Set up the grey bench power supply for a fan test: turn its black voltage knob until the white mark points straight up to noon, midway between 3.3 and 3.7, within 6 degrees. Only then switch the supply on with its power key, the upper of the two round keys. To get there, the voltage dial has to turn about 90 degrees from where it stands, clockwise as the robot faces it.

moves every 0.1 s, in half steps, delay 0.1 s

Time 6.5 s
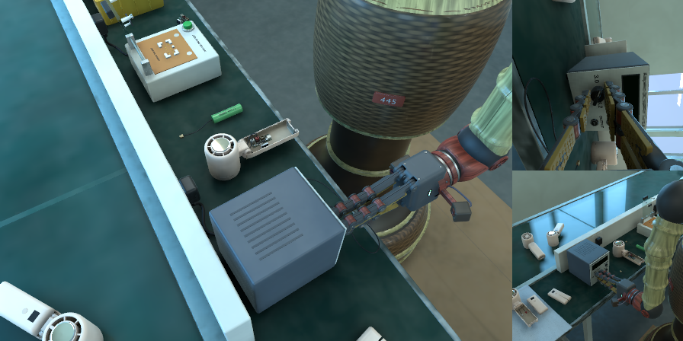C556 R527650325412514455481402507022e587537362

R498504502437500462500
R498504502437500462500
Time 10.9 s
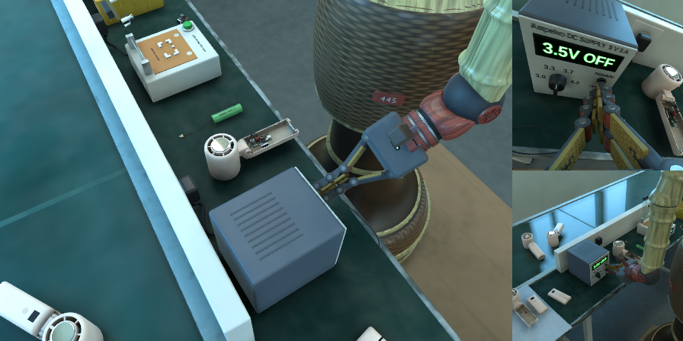C556 R519650338420554474451466580000e574510372

hold
hold
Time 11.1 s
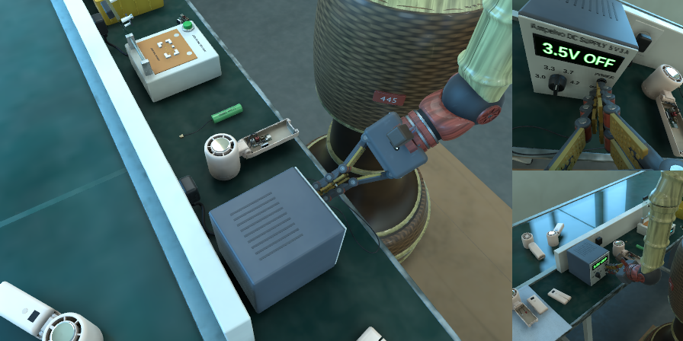C556 R519650338420554474451466580000e573510372

R510500508
R528498517500502500540
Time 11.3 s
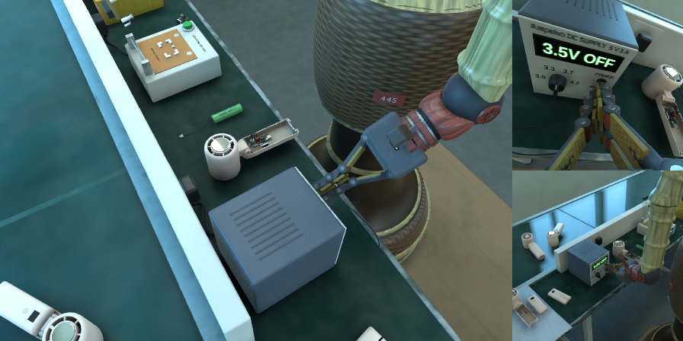C556 R519649338420554474451466580000e573510372

R547492527500502500540
R559482529498500500540
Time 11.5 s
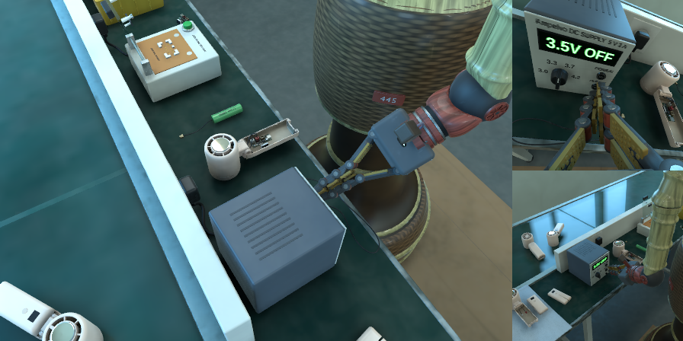C556 R523649341420554475452466581000e576509372

R565472524500500500540
R562464518500500500540
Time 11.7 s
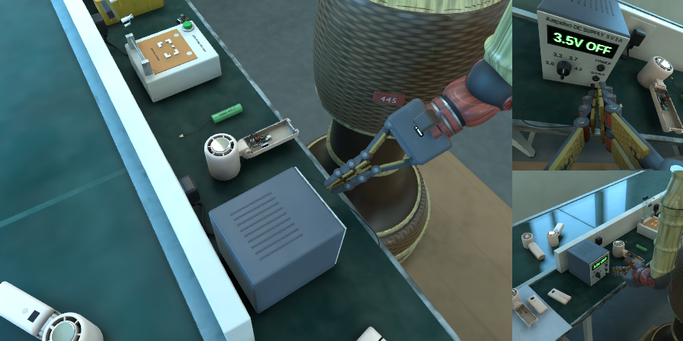C556 R530646344420554474451467581004e581507374

R552464511500500498540
R540470507500502498540
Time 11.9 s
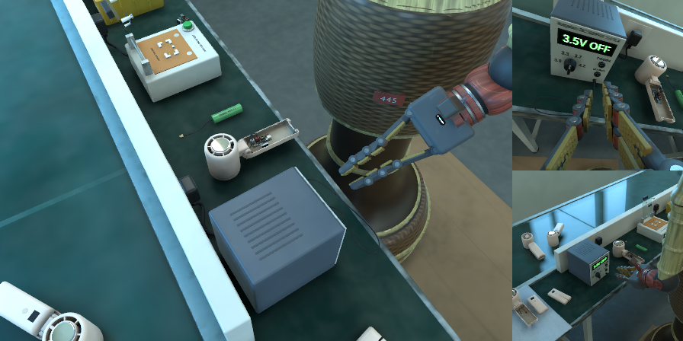C556 R537642345420554474451467581020e587504377

R526478503502502500540
R516486502502500500540
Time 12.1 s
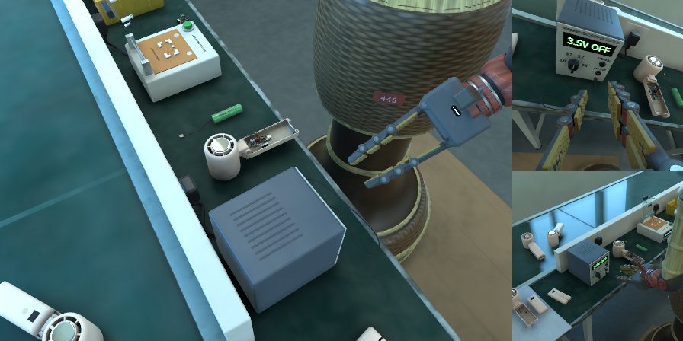C556 R541639345420555474451467581038e590500379

R508494502500500500540
R500500502500500500540
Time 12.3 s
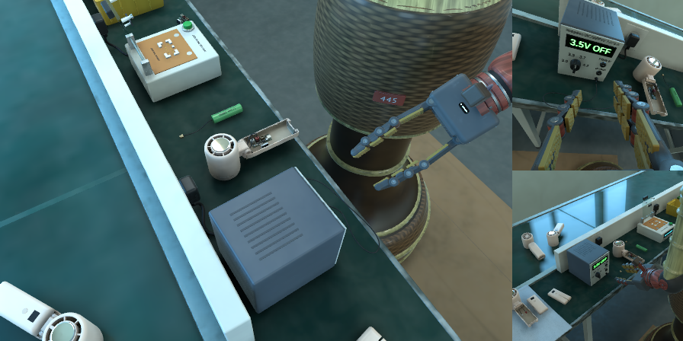C556 R542638345420555474451466580052e591498380

R498502502500500500540
R498502502500500500540
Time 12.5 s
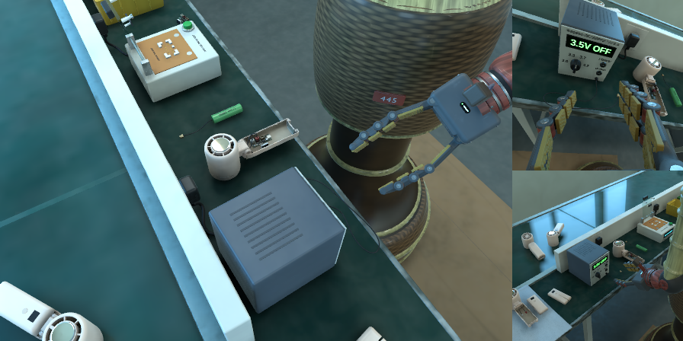C556 R543638345420555474451466580070e591498380

R500500502500500500540
R500500502500500500540
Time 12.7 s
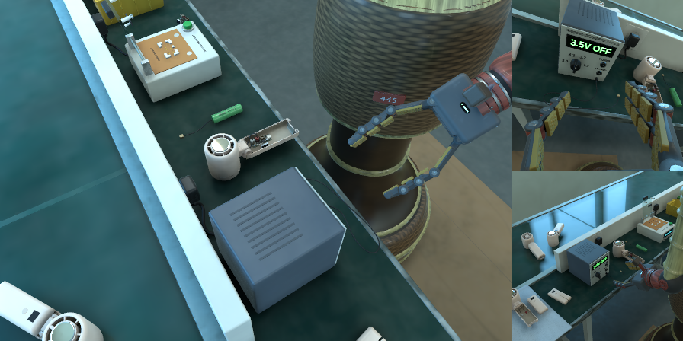C556 R543638345420555474451466580092e591498380

R498502502498500500536
R498502502
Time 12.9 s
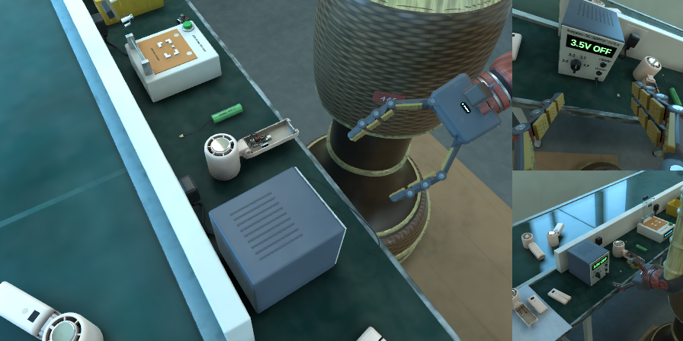C556 R543638345420555474451466580109e591498380

hold
hold
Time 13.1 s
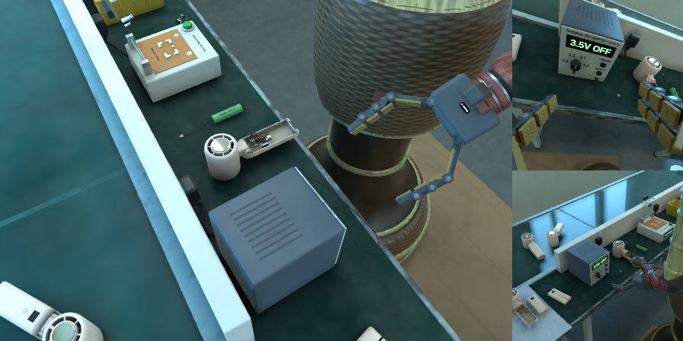C556 R543638345420554474451467581127e591499380

hold
hold
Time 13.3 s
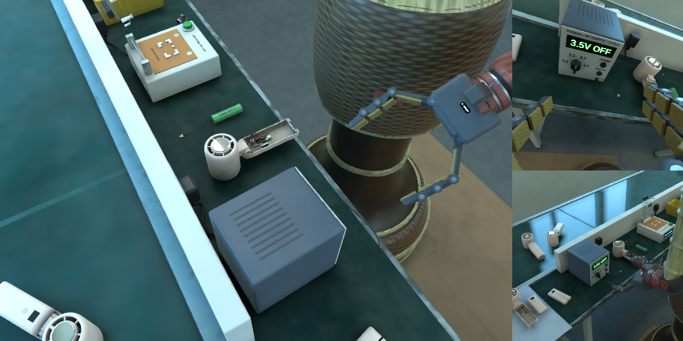C556 R543638345420554474451467581132e591498380

hold
hold
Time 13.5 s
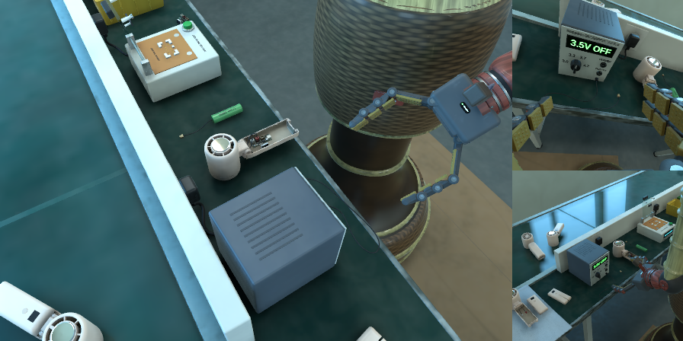C556 R543638345420554474451467581132e591498380

hold
hold
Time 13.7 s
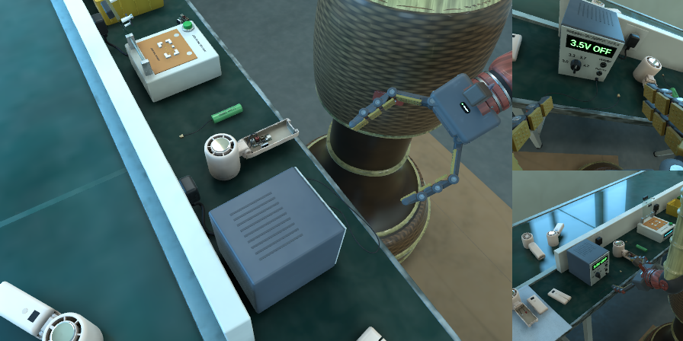C556 R543638345420555474451467581132e591498380

hold
hold
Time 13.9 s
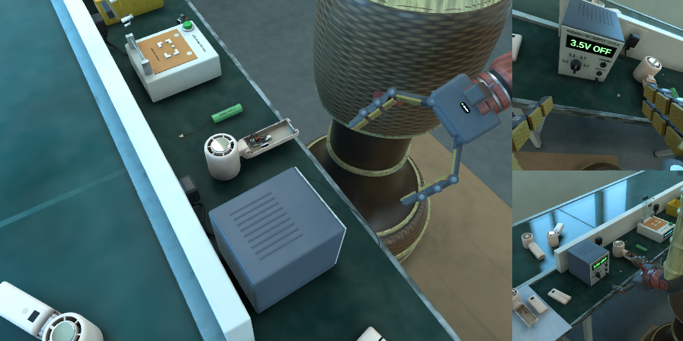C556 R543638345420555474451467581132e591498380

done
